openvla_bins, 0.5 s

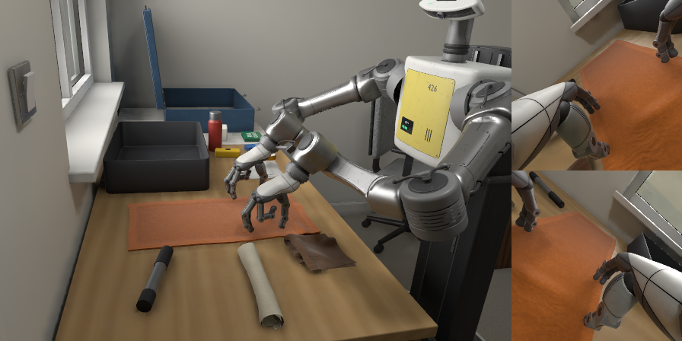R -25 67 1268, -5 93 36, -97 5 -26, 68, tips 12 9 134, 26 93 136, 7 93 135, -11 44 72. L 27 139 1084, -6 93 36, 97 -4 26, 67, tips 12 -9 134, 26 -93 135, 7 -93 135, -11 -44 71. Base. Camera 551, 5 -93 -36

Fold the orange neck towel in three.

128 135 130 128 128 128 170 128 128 128 128 128 128 128 128 128 128 128 128 127 135 131 128 128 128 169 128 128 128 128 128 128 128 128 128 128 128 128 128 128 128
